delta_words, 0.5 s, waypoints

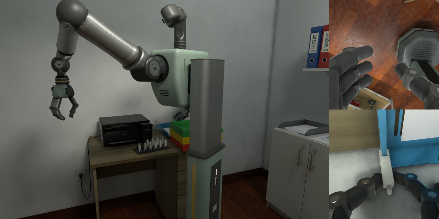R 169 495 2036, -26 85 46, -92 -8 -38, 6, tips 0 -8 141, 23 78 145, 0 15 146, -23 78 145. L -466 212 959, 0 100 0, 63 0 78, 31, tips 0 25 145, 23 -23 146, 0 -24 147, -23 -23 146. Base. Camera 582, 0 19 98, 100 1 0

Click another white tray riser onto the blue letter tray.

R left 2 down 21 near 3 tipnear 1 tipright 1 close 6t500527484i500500500m500451464r500500500 L up 1 away 3 tipaway 0 close 1t500500500i500500500m500500500r500500500 B500500500
